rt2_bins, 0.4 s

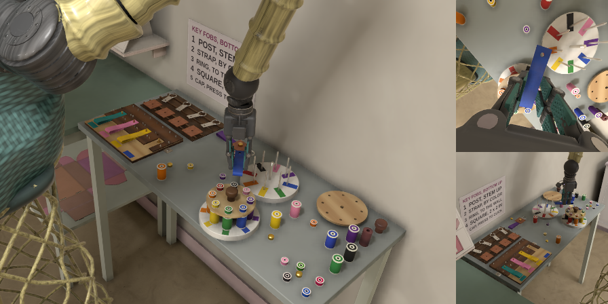R 519 -335 156, 2 -6 -100, 55 -83 6, 26. Base. Camera -363 -900 905, 68 46 -57, 60 -79 7

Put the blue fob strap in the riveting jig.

0 131 215 128 128 128 92 197 128 128 128
